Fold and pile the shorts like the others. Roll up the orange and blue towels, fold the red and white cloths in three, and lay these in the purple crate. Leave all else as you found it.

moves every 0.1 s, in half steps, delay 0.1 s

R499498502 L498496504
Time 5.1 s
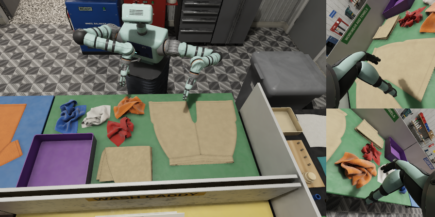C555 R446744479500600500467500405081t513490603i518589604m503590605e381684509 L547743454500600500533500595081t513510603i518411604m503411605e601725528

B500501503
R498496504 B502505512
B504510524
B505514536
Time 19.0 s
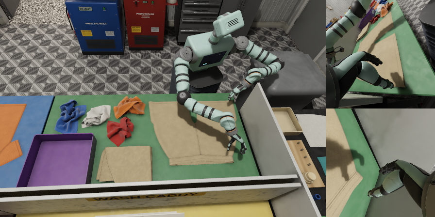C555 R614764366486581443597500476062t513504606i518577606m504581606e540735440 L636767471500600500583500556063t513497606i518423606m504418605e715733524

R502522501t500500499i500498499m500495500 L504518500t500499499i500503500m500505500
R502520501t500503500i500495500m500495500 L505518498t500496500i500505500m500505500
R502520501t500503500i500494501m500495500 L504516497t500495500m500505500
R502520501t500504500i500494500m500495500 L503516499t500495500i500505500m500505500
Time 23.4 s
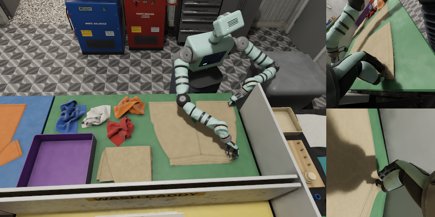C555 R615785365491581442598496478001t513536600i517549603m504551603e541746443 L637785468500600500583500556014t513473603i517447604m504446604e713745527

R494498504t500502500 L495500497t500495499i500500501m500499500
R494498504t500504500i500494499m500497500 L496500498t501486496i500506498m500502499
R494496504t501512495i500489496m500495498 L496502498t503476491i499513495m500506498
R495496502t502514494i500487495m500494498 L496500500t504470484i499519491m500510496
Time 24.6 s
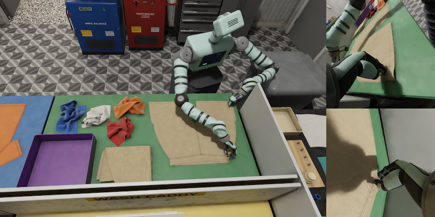C555 R612785366490581442598496478000t514536602i518548605m503549604e538747443 L635785467500600500583500556000t511455601i518457605m503456605e712745525

Lt501504503i500504499m501505500
L499498502t501502502i499503499m501503499
Lt503491495i498513494m501506496
R499496502 Lt504478487i496522489m501511494
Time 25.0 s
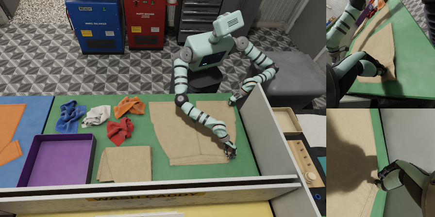C555 R612785366491581442598496478000t514536602i517548605m503548604e538747443 L635784467500600500583500556000t512455603i518457606m503458606e711745525

Lt506470481i497527484m501515492
L499498502
hold
Li496522486
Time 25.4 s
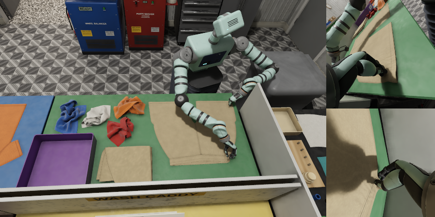C555 R612785366490581442598496478000t514536602i517548605m503548604e538747443 L635785467500600500583500556000t512453602i518461604m503459606e711745525

Rt501511496i500489496 Li496521487
Rt501512495i500488495m500496498 Lt506474482
hold
Rt501511496i499489496
Rm501496499 Lt506474482i496522486m501515491
hold
hold
Ri499488495m500496498
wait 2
Rt501512495
Ri500487495m500496498
Rt501513495m500495498
Rt501514494i500486495
Rt501512495i499488495m501496498
Rt501514494i499486494m501495498
Rt501517492i498484493m501494497
Rt501518491
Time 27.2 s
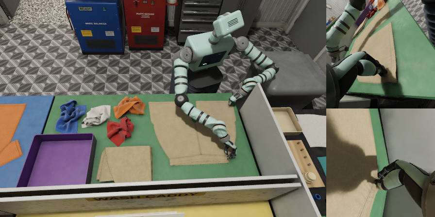C555 R612785366491581442598496478000t514536603i518548606m504547604e538746443 L635785467500600500583500556000t512451601i518462604m503459606e711745525

hold
Rt501511495i503487495m500497498
hold
hold
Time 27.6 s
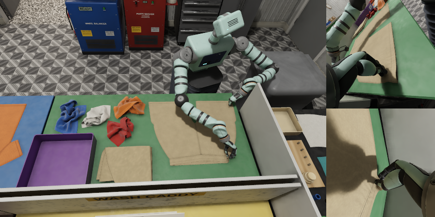C555 R612785366490581442598496478000t514536602i516549606m504546604e538747443 L635785467500600500583500556000t512451601i518462604m503459605e711745525

Rm500497499
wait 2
Rt500512495m500497499
Rt500513495i499486495
Rt500515493i499485493m500496498
Rt501519491i499482492m500495498
Rt501518492
Rt500512495i500487495m500497499
hold
Rt500513495i499486495 L499490502
Rt500516493i499483493m501496498 L499480502m501514492
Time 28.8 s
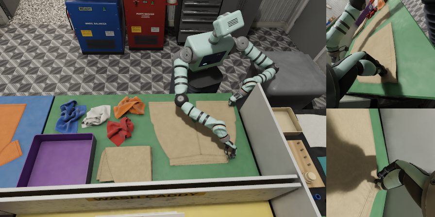C555 R612785366491581442598496478000t515536603i518548606m503544604e538746443 L635785467500600500583500556000t512451601i518462604m503459605e711745525

Rt501519491i499481492m501495498 L499480502t505480487i497517490m501511493
Rt501522489i498480491m501494497 L501490503499500502500t503493496i498509496m501507496
Rt501525486i496478489m500493496 Lt501512503i500495501m500496500
Rt502527484i498476488m500492496 L501498503t501516504i501491501m500493501
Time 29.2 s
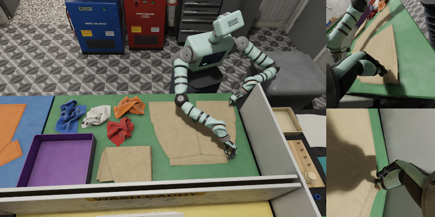C555 R612785366491581442598496478000t515537603i518548606m504544604e538746443 L635782467499600500583501556000t512452601i518461604m504459606e712743524

Rt503530481i498474486m500491495 L501498503t500515504i500494499m499494500
L501498503497500501500t500516504i501494499
L500498504t499516504i501493501m500495501
Rt503530481i498473486 L500498504499500502500t499517504i501493502m500495501
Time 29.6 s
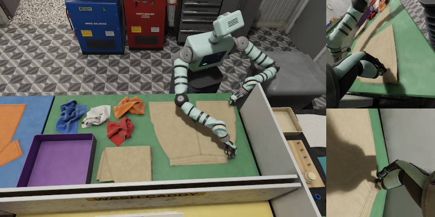C555 R612785366491581442598496478000t515537603i518548606m502542603e538746443 L635782468499600499583502556000t512455601i519457603m503456605e712744525

L501500503t499519504i502490502m500493501
L501500503i501491502
Ri498473485m502493496 L501498503499500502500t500508501m500495500
L501498503t501503500i499497500m500497500
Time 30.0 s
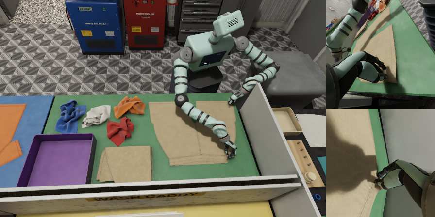C555 R612785366491581442598496478000t515537603i518548606m502541603e538746443 L636782468498600499583502556011t511472605i521448605m503449606e713744526

L502498505t501505500i498496500m500495500
Lt501503500m500497500
L501500503497500501500t501504500i499496500m500496500
L501500503t501501500i499499500
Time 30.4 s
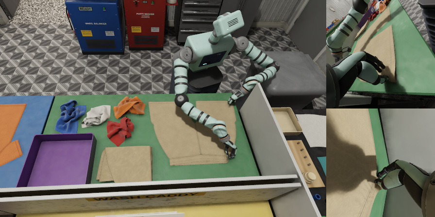C555 R612784366491581442598496478000t515537603i518548606m502541603e538746443 L636782469497600498583503556021t512477605i519444606m503445606e713744528

Lt501504500i499496500m500495500
L501498503499500502500t500509500i499492500m500491500
L501502503t500514500i500487500m500487500
L501504503
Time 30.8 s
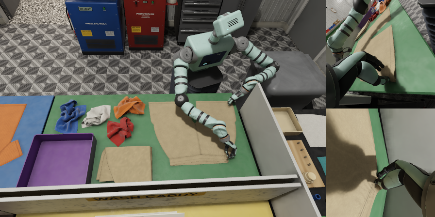C555 R612785366491581442598496478000t515537603i518548606m502541603e538746443 L636783469496600497583505556030t513482605i518439606m503439606e714745529

L499506502
L497508501
L497508501
L499506502
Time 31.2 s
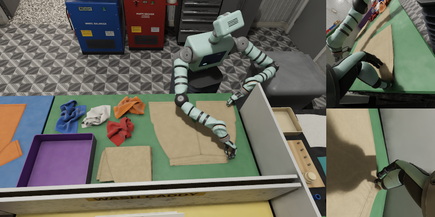C555 R612785366491581442598496478000t515537603i518548606m502541603e538746443 L636785469496600497583505556051t512492605i518429606m503429606e714746530

hold
hold
L500506500t501500500m501501500
L498506499t501494500i500504500m501503499
Lt501482498i499511499m500507499
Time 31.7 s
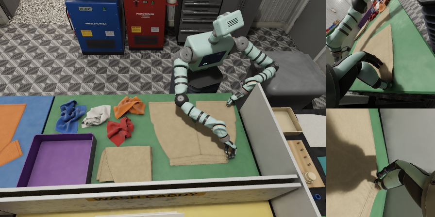C555 R612784366491581442598496478000t515537603i518548606m502541603e538746443 L636785469496600497583505556051t512493605i518429606m503429606e713746529

L496506500t501476496i499514498m500508498
L496506500498500504500t503465492i499519496m500512498
L496504500t503470490i500518495m500513497
L496502500t501487496i500512497m500510499
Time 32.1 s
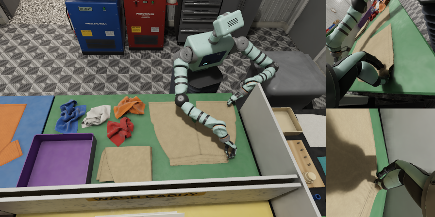C555 R612785366491581442598496478000t515537603i518548606m502541603e538746443 L636785469496600497583505556019t514472602i517442604m503438604e713746529

L497500501499500502500t500499500i500506499
L497500501t500505502i500502500m500500501
L497500501497500501500t499513505i501496502m500495502
L497500501t499518505i501492502m500493502
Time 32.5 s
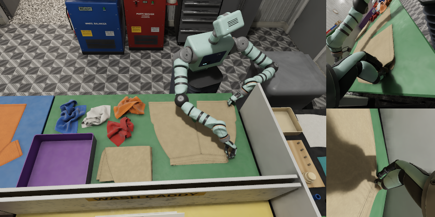C555 R612784366491581442598496478000t515537603i518548606m502541603e538746443 L635785468494600497583507556002t514463599i517449603m503447603e713747529

L497502501499502502500t499515504i501493502m500495502
Lt499514503i500495501
L497504501t499509503i500500501m500501501
L497504501499500502500t500502502i500501500
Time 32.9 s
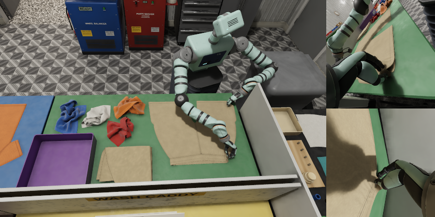C555 R612784366491581442598496478000t515537603i518548606m502541603e538746443 L635785468493600495583508555018t513472602i518442605m503441605e713747529

L498506499t501494499i500506498m500502499
L498508499499500502500t502484495i499512496m500506497
L496506500498500504500t503477490i499516494m500508496
Lt503477488i499517494m500509497
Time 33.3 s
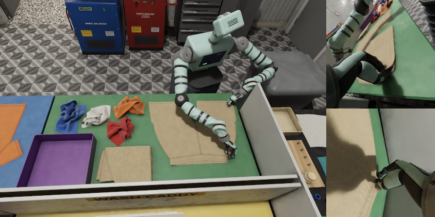C555 R612785366491581442598496478000t515537603i518548606m502541603e538746443 L635785468492600495583509555007t514466601i518448604m503445604e713748529

L497502501496500503500t503480489i500516494m500507498
L498502499496500503500t503480488i500517493m500506498
Lt503479488i499518492m501507498
L496502500t503479487i498519492m501508497
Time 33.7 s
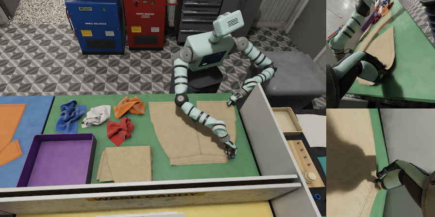C555 R612784366491581442598496478000t515537603i518548606m502541603e538746443 L634785467490599493583512555000t514460600i519450603m503450603e713749531

L496502500500500500500t502478487i496518492
Li494516493m500509497
Lt504477487i497518492
Li499519491m500509496
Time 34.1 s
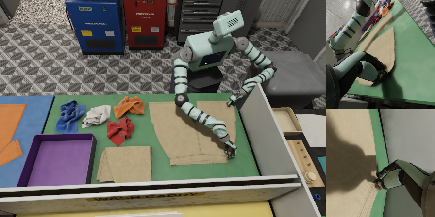C555 R612784366491581442598496478000t515537603i518548606m502541603e538746443 L634785467489599493582513555000t512460600i517452604m504450603e712749530

L500502500t506477486m500510496
Lt505476485i499520490
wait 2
R497494501 L496490500501500498500
R496490500 L491478500503500495500
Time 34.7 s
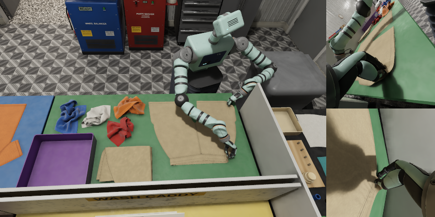C555 R612784366491581442598496478000t515537603i518548606m502541603e538746443 L634785467489599493583513555000t512459601i517452604m502451604e712749530

R495484502t503528484i498474487m502494497 L487466500503502495500i499521490m502510495
R494482504t501522489i498479490m502496498 L487458500503502495500
R492480503t500515494i499484494m502499500 L484456501505502494500
R492480503t500514494 L482454500506502492500m500511495
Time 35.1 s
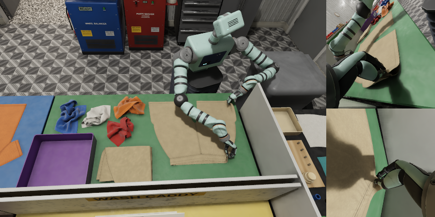C555 R611782366491581442598496478000t515537603i519548606m503542603e537746443 L631778467494600495583508554000t512459601i518452604m504451604e712745525

R493480501 L480452500506502492500t505475484
R493480501m500497499 L478450499505504494500
R490478502 L476448500503506495500i499521489
R490478502499498502500 L474448499501506498500
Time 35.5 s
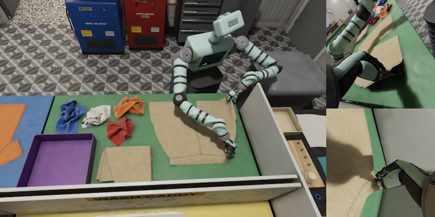C555 R610778366490581442598496478000t516536604i521548607m503542604e535744442 L627768466499600500585501552000t512460601i518452605m503451604e710736517

R490478502496498503500 L471448500500506500500
R489478504 L471448500500506500500
R489478504499498502500 L470448499500506500500
R490478502499498502500 L469448501500506500500
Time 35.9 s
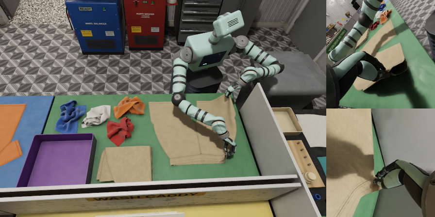C555 R608774366490580440598497480000t516536604i521548607m503542604e533742442 L621757466500600500587500548000t512459601i517452605m503451604e706728510

R488478501496498503500 L467450500500506500500
R488478503 L465452499499508502500
R488480503497500501500 L467454500499508502500e473482474
R488480501497500501500 L466456502500506500500e471480473
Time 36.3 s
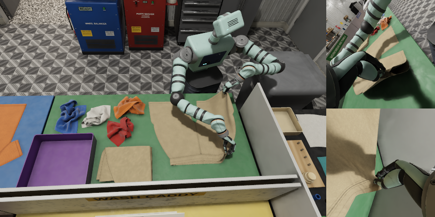C555 R605770366490579439598498481000t516536604i521548607m503542604e530740442 L614746465500600500590500544000t512459601i517452605m503451604e701720503

R490480502498498504500 L467458500500504500500
R492482503498498504500 L467462500500506500500
R490484502 L469464501
R490484502497498501500 L471468500499504502500
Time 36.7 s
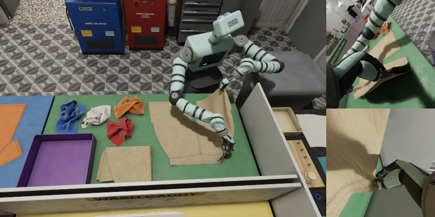C555 R603766365489577438598500482000t516536604i521548607m503542604e528739441 L606738465500600500592500540000t512459601i517452605m503451604e695714497

R494486504 L475472501499504502500
R496488503 L479476501500504500500
R496490503 L488486501
L496494503
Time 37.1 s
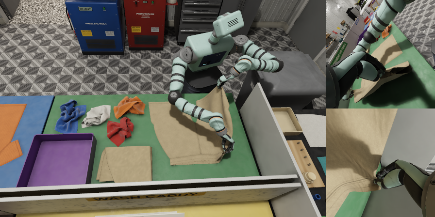C555 R601764365489577437598500483000t516536604i521548607m503542604e527738441 L601733464500600500593500537000t512459601i517452605m503451604e690710494

hold
hold
hold
hold
hold
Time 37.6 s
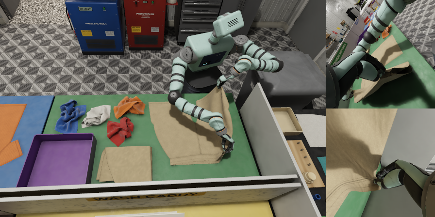C555 R601764365489577437598500483000t516536604i521548607m503542604e527737441 L601733464500600500593500537000t512459601i517452605m503451604e689709494

hold
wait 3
B500499500
B498494500
B494483500
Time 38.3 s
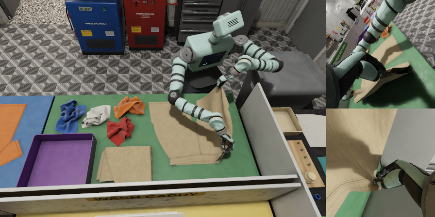C555 R601764365489577437598500483000t516536604i521548607m503542604e526737441 L601733464500600500593500537000t512459601i517452605m503451604e689709494

B490470500
B487459500
B484451500
B482445500
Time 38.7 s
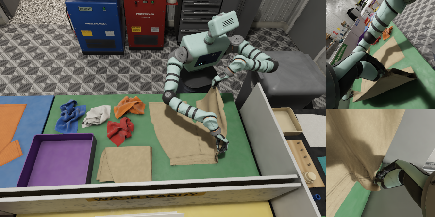C555 R589764365489577437598500482000t516536604i521548607m503542604e514737440 L589733464499600500593501537000t512459601i517452605m503451604e676709493

B481442499
B481441499
B482444500
B483449500
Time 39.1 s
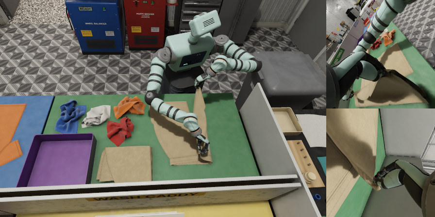C555 R562764363489577437598500482000t516536604i521548607m503542604e487737439 L562733462500600500593500537000t512459601i517452605m503451604e650709491

B486457499
R507496503499500502500 B489467500
R507496503 B493478500
hold
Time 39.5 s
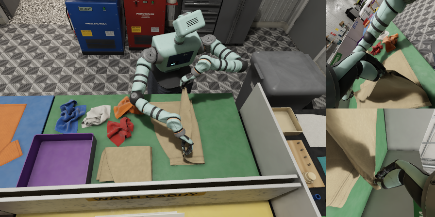C555 R541764361489577437598499482000t516536604i521548607m503542604e468737437 L541733460500600500593500537000t512459601i517452605m503451604e630710490

hold
hold
hold
hold
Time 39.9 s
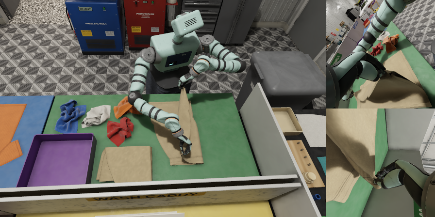C555 R540764361488577437598500482000t516536604i521548607m503542604e465737437 L540733460500600500593500537000t512459601i517452605m503451604e628710490

hold
hold
hold
hold
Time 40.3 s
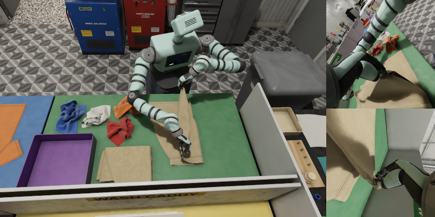C555 R539764361489577437598500482000t516536604i521548607m503542604e465737437 L539733460500600500593500537000t512459601i517452605m503451604e628709489

hold
hold
hold
hold
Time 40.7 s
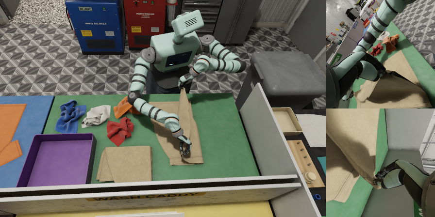C555 R539764361489577437598500482000t516536604i521548607m503542604e465737437 L539733460500600500593500537000t512459601i517452605m503451604e628709490

hold
hold
R496498503 L488500503500502500500
R494500504499500502500 L477502502500504500500
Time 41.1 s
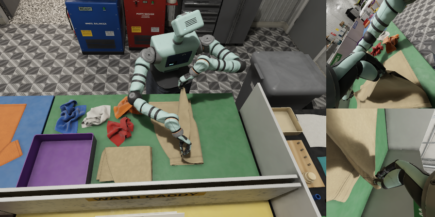C555 R539764361489577437598500482000t516536604i521548607m503542604e465737437 L539733460500600500593500537000t512459601i517452605m503451604e628709490

R492500503 L470504503500504500500
R491502500501500503500 L465508504500506500500
R491502500501500503500 L463510503500506500500
R492502503501500503500 L462512502499506502500
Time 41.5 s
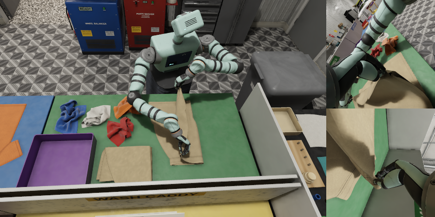C555 R538765361488577437598501482000t516536604i521548607m503542604e464738437 L533734460500600500594500534000t512459601i517452605m503451604e622710486

R492504503500500504500 L460514501499506502500
R490504502 L459516503499508502500
R490504502501500503500 L459518503498508499500
R490506502501500503500 L459520503498508499500
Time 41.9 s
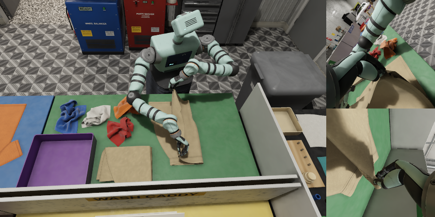C555 R535767361486576437598504482000t516536604i521548607m503542604e463738438 L524738460500600500596500529000t512459601i517452605m503451604e615712483

R490506502500500504500 L461522504499508502500
R490506502500500504500 L463526504499506502500
R490506502500500504500 L463530503500504500500
R491508500 L463532503500506500500
